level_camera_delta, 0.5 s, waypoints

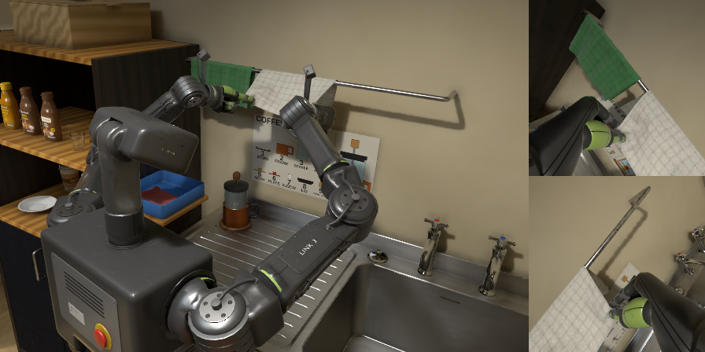R 144 330 1221, -24 22 95, 96 20 19, 0, tips 14 42 125, 22 51 126, 6 45 63, -10 43 56, -22 42 51. L -31 328 1320, 94 22 26, 30 -21 -93, 0, tips 15 -41 126, 19 -53 126, 7 -45 63, -10 -43 56, -22 -42 51. Base. Camera 832, 2 40 92, 100 -4 0

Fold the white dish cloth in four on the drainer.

R474465448495500503500t503516494i498485494m500500501r500500500l501499500 L474465448495500504500t501478492i501520491m500500500r500500500l501501500 B500500500
